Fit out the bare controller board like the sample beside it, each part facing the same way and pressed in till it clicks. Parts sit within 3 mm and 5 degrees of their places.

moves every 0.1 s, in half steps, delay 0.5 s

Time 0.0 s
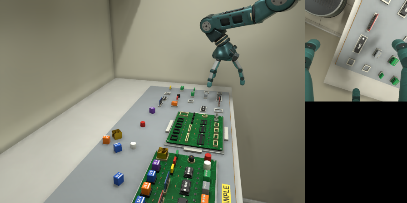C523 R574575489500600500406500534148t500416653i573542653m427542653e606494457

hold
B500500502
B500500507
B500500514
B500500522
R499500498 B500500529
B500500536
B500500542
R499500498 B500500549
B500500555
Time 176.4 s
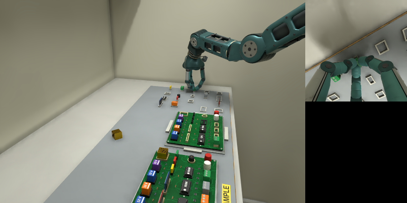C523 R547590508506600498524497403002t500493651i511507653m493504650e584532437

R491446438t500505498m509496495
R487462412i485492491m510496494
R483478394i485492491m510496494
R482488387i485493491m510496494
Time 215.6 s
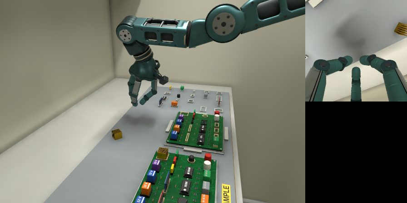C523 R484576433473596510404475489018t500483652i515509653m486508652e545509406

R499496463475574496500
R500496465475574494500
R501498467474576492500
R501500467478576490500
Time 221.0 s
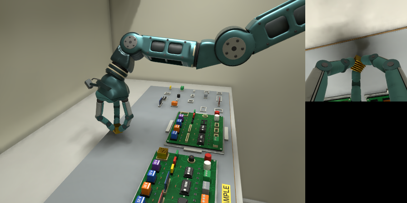C523 R473581405500600500586500551018t500488650i517510651m482510651e552526398

R590496558502538499500i480491489m520490489
R590498558499540498500i480491489m521491489
R589500559499540498500i480491489m521491489
R590506558501538497500i480491489m521491489
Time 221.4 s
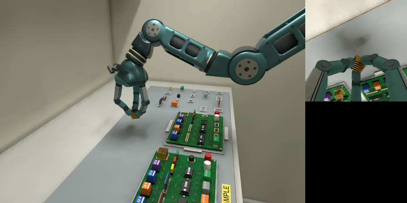C523 R489575415500600500596500529018t500488651i517510651m482510651e565540400

R590510558501538497500i479491489m521491489
R580518552502534499500i479491489m521491489
R565532543502528499500i479491489m521491489
R541540527501518497500i479491489m521491489
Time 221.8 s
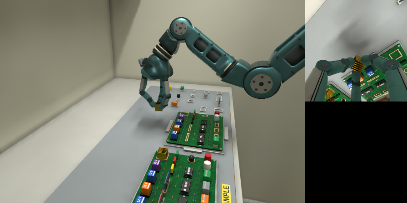C523 R507575427499600500600501502018t500488651i517510651m482510651e577549402

R519538512i479491489m521491489
R504528502500502500500i479491489m521491489
Ri479492489m521491489
Ri479492489m521491489
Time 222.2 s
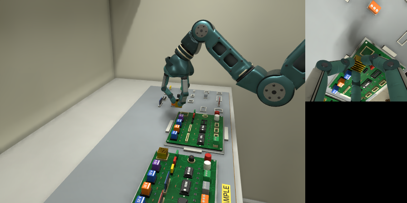C523 R524578438500600500597500478018t500488651i517510651m482510651e588555403

Ri479492489m521491489
Ri479492489m521492489
Ri479492489m521492489
Ri479492489m522492489
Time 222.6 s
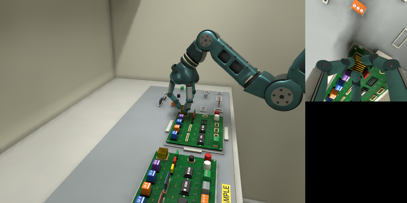C523 R526584439500600500597500474018t500488651i517510651m482510651e591557401

R500500500500504500500i479492489m522492489
R500502500500506500500i479492489m522492489
Ri479492489m522492489
R500504500500502500500i478492489m522492489
R500504500i478492489m522492488
R500506500i478492488m522492488
R500506500i478493488m522492488
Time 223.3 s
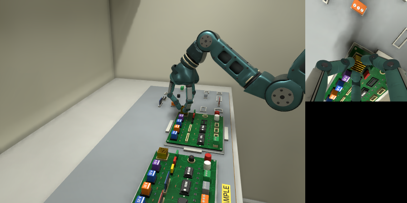C523 R526584439500600500596500473018t500488651i517510651m482510651e592557401

Ri478493488m522492488
Rt500509496i478493489m522492489
Ri478493489m522492489
Ri478493489m522492489
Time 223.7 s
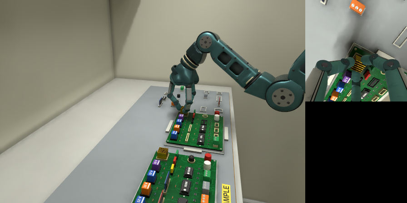C523 R526585439500600500596500471018t500488651i517510651m482510651e592557401

Ri478493488m522492488
Ri478493488m522492488
R500500500i478493488m523492488
R500496500i478493488m523492488
R502496499i478493488m523492488
R502498499i478493489m523492488
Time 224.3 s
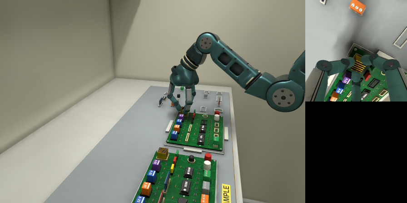C523 R526585439500600500596500471018t500488651i517510651m482510651e592557401

R502502499i478493488m523492488
R500502500i478493488m523492488
R499502498i478493488m523492488
Ri478493489m523492488
R501502497i478493489m523492488
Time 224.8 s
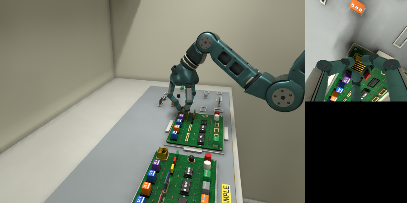C523 R526585439500600500596500471018t500488651i517510651m483510651e592557401

R503502498i478493489m523493488
R502502499i478493489m523493488
Ri478493489m523493488
R500504500i478493489m523493488
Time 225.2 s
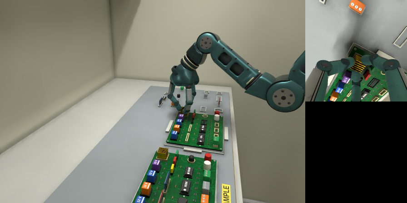C523 R526585439500600500596500471018t500488651i517510651m483510651e592557401

R500504500i478493489m523493488
Rt500509496i477493489m523493488
Ri477493488m523493487
Ri477493488m523493487
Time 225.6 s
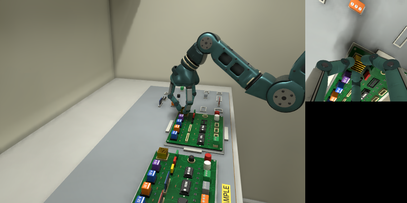C523 R527585439500600500596500471018t500488651i517510651m483510651e592557401

Ri477493488m523493487
Rt500511494i475492486m526491486
R502508499t500512493i473491484m527490484
R503514498i472490484m528490484
R505520497i472490484m528490483
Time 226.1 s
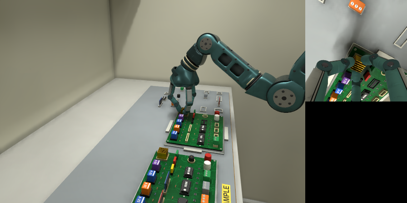C523 R526586439500600500596500471018t500488651i517510651m483510651e592557400

R505526497i474491486m527491485
R505532497i474491486m527491485
R507536496t500515491m523487486
hold
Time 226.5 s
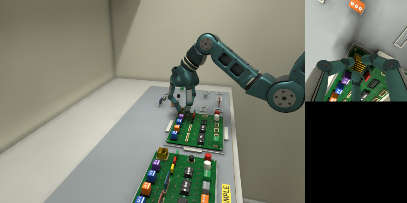C523 R526586439500600500596500471018t500488651i517510651m483510651e593557400

R507534496
R505524497
R505512497
R503504498
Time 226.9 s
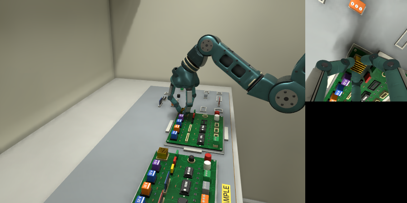C523 R526587439499600501596502471017t500488650i517510650m483510650e593557400

R502496499
R502494499
hold
hold
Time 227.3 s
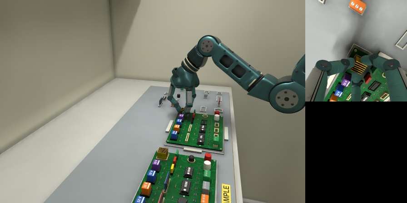C523 R526587439499600501596501471017t500489649i517510650m483510650e593557400

R502498499
hold
hold
hold
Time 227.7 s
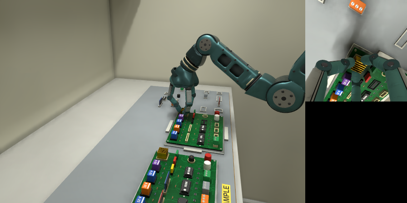C523 R526587439500600500596500471018t500489650i517510651m483510651e592557400

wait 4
Rt500514493i478487487m522487487
Rt500507497i489494495m511494495
R502500499t500499500i499500500m501500500
Ri501500500m499500500
R502500499t500498500i501501500m499501500
Rt500498499i501501499m499501499
Ri502501499m498501499
R500500500
Rm499501500
R500486500m501500500
R500466500t500495501i499500501m501499501
R500448500t500494502
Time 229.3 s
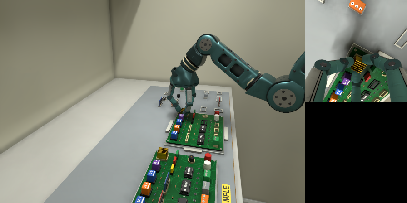C523 R526587439500600500596500471025t500485650i520512651m480512651e593557400

R500440500t500493502m500500501
R500454500i500500501
R500478500t500497501m499500501
Rt500498501
hold
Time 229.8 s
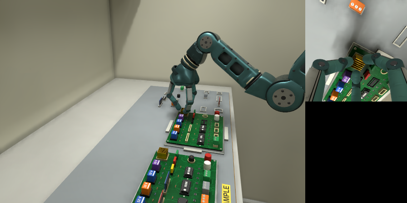C523 R527584439500600500596500471026t500484650i521512651m480512651e592557401

hold
Rt500496501i504502501m497502501
Rt500480505i517510505m483510505
Rt500463505i536521505m465520505
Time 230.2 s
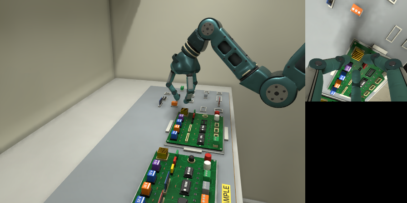C523 R527575439500600500596500471031t500477652i521512652m479512652e588555403

Rt500448500i545526500m455526500
Rt500460496i537521495m463522495
Rt500475494
hold
hold
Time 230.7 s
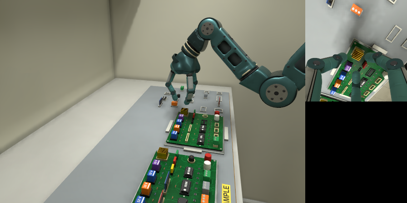C523 R527575439500600500596500471067t500458657i536521657m464521657e588555403

Rt500499500
Rt500503501i499499500m501499500
R499494505500498500500t500516500i494496500m506496500
R495488515500494500500t500513500i490494500m511494500
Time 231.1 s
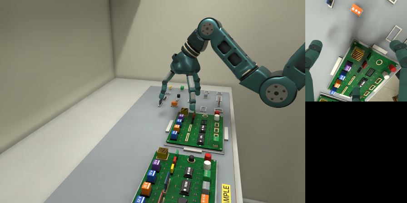C523 R527575439500600500596500471148t500417653i571541653m428541653e588555403

R490486529500490500500t500509499i490494500m510494500
R487488540500486500500t500504500i491495500m510494500
R485490549500484500500t500504500i491495500m510494500
R484492551500482500500t500505500i490494500m510494500
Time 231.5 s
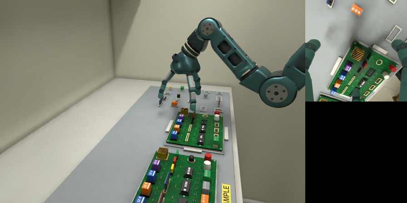C523 R527575439500600500596500471148t500418653i571541653m428541653e588555403

R482492552500482500500t500506500i491495500m510494500
R482494552500482500500t500507500i490495500m510494500
R482494552501482502500t500508500i490494500m510494500
R483496554501482502500t500508500i490494500m510494500
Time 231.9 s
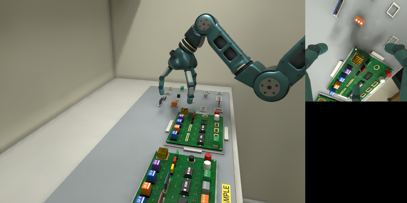C523 R524572447500600500598500480118t500432653i558533653m443533653e585551409

R482496552500482500500t500508500i490494497m510494495
R483498554500482500500t500508500i490494492m510494490
R482498552501482502500t500508500i490494488m510494486
R482498552501482502500t500511496i490494486m510494488
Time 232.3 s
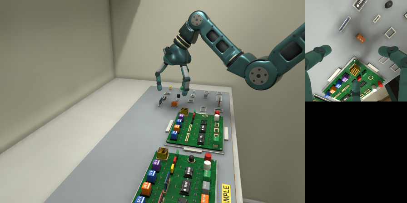C523 R521571456501600500600499492097t500439653i548528653m453527653e582546416

R482498552500482500500t500512492i490494491m510494493
R483498554500484500500t500512488i491495495m509495497
R484498551501484502500t500512487i491495499m505497499
R484498547501484502500t500511491i495497499m505497499
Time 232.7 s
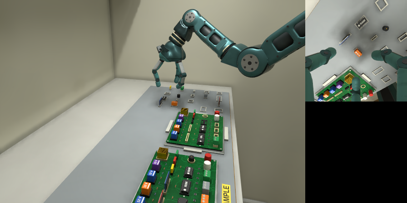C523 R517571468500600500600500506067t500450653i533519646m468518644e577537426

R488498538500486500500t500508496i496498500m503498500
R492498526500490500500t500506499
R496500512t500505500
Rt500505500
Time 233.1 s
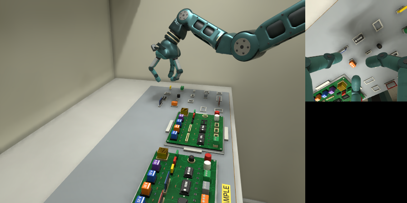C523 R514570479500600500598500518040t500466641i522513637m478512637e574526434

Rt500504499i498499499m502499499
R500500500t500505497i494497496m506497496
Rt500501500i501500500m500500501
Ri502501501m498501501
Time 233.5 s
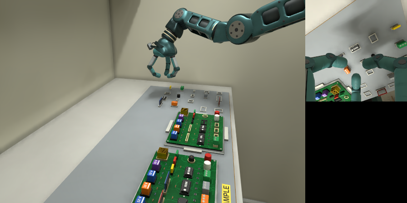C523 R512570485500600500597500525029t500475637i519511637m481511636e571516440

R500508500m497502502e500510500
R500522500e500524500
R500540500e500540500
R500546500e500548500
